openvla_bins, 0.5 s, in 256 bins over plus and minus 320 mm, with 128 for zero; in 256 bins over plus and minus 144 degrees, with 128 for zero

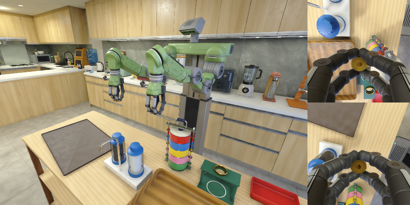R -228 -23 890, -1 93 37, 38 -34 86, 0, tips 19 -6 146, 18 7 146, -18 6 146, -18 -7 146. L 9 43 685, -1 93 37, 61 -29 74, 0, tips 19 7 146, 18 -6 146, -18 -5 145, -18 8 146. Base. Camera 642, 1 -93 -37

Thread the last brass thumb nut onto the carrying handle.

128 128 128 128 128 128 0 128 128 128 128 128 128 128 128 128 128 128 128 128 128 128 128 128 128 0 128 128 128 128 128 128 128 128 128 128 128 128 101 155 139
